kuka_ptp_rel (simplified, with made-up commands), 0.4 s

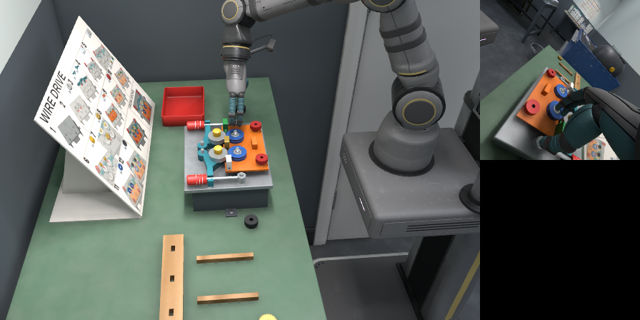R joints 16 18 -9 99 40 77 -118, 438 -60 947, 0 -1 -100, 20 98 0, 47, tips 13 12 105, 20 71 105, 5 70 105. Torso joints 484. Base. Camera 507 832 1583, -6 -75 -66, -100 8 0

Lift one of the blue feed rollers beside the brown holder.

PTP_REL {A1 -5.51, A2 2.86, A3 5.22, A4 -3.04, A5 -1.82, A6 0.54, A7 -0.43}
GRIP(48.8)
SET_thumb({thumb_x 0.5, thumb_y -0.8, thumb_z 0.1})
SET_index({index_x 0.0, index_y -0.1, index_z 0.0})
SET_middle({middle_x 1.0, middle_y -0.2, middle_z 0.0})
